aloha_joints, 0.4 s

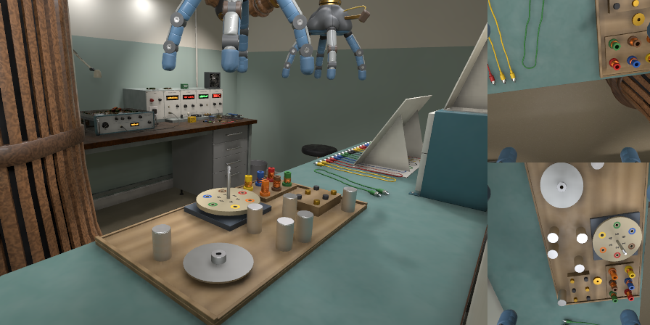R joints 60 99 -124 127 76 -57 -21, 503 -305 348, 0 0 -100, 0 100 0, 195, tips 0 -110 179, 109 0 179, 0 109 179, -109 0 179. L joints 36 55 -76 90 54 -102 136, 718 151 338, 0 0 -100, 0 -100 0, 195, tips 0 110 179, 110 0 179, 0 -110 179, -110 0 179. Torso joints 706. Camera 548 -838 330, -5 96 -26, 100 6 3
[0.621, 0.952, -1.320, 1.577, 0.934, -1.774, 2.377, 1.00, 0.000, 0.110, 0.179, 0.110, 0.000, 0.179, 0.000, -0.110, 0.179, -0.110, 0.000, 0.179, 1.042, 1.734, -2.165, 2.216, 1.326, -0.999, -0.374, 1.00, 0.000, -0.110, 0.179, 0.109, 0.000, 0.179, 0.000, 0.109, 0.179, -0.109, 0.000, 0.179, 0.706]

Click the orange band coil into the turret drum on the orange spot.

[0.612, 0.996, -1.278, 1.615, 0.983, -1.839, 2.405, 1.00, 0.000, 0.110, 0.179, 0.110, 0.000, 0.179, 0.000, -0.110, 0.179, -0.110, 0.000, 0.179, 1.045, 1.741, -2.157, 2.221, 1.335, -1.002, -0.377, 1.00, 0.000, -0.110, 0.179, 0.109, 0.000, 0.179, 0.000, 0.109, 0.179, -0.109, 0.000, 0.179, 0.662]
